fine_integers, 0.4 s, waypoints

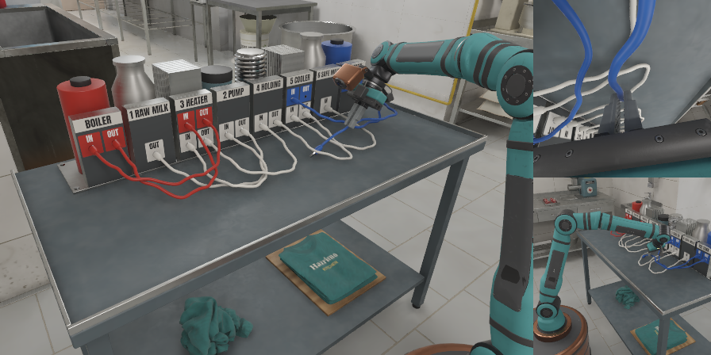R 749 112 91, -18 53 -83, -92 -39 -4, 7. Camera -304 639 568, 84 -21 -51, -23 -97 2
74930,11169,9091,-22624,14855,6566,731

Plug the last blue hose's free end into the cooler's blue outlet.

76046,14081,15254,-25712,17024,1230,680
